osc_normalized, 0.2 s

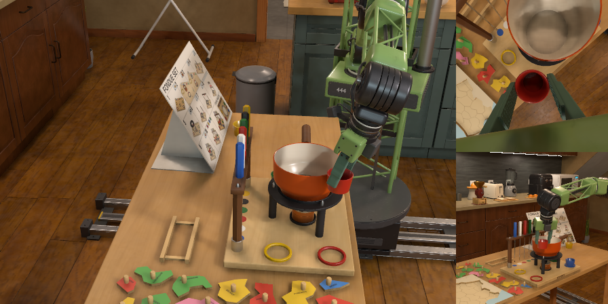R 1103 139 217, -6 -29 -96, -98 20 0, 56. Base. Camera 2196 350 885, -80 -35 -49, -40 92 0

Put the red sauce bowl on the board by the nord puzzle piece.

[0.129, 0.038, -0.324, 0.000, 0.000, 0.000, 0.11, 0.000, 0.000, 0.000]
